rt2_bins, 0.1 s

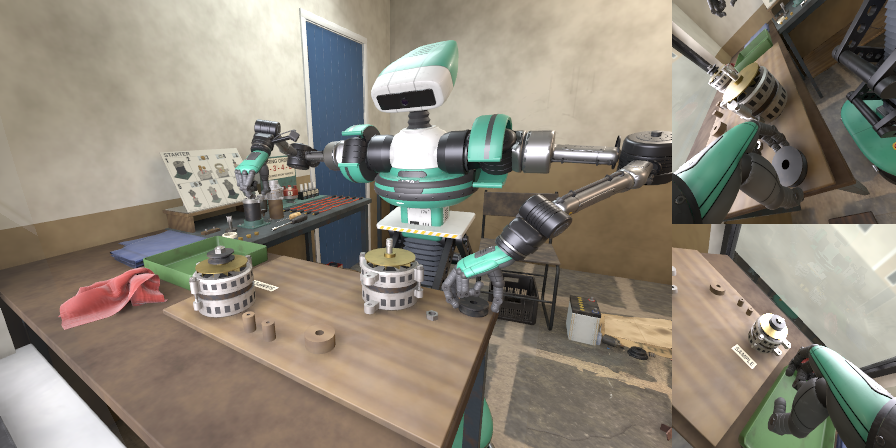R 402 -345 219, 0 0 -100, 98 22 0, 21, tips 17 22 106, 17 72 108, 6 44 74, -10 40 66, -22 39 60. L 367 242 29, 1 0 -100, -18 98 0, 59, tips 15 -7 125, 24 -81 125, 6 -81 125, -10 -40 66, -22 -39 60. Base. Camera 1018 360 371, -79 -56 -25, -57 82 -5

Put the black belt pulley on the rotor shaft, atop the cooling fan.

0 128 128 128 128 128 128 199 128 128 128 128 128 128 128 128 128 128 128 128 128 128 128 128 128 128 128 128 128 116 128 127 128 128 129 128 128 129 128 128 128 128 128 128 128 128 128 128
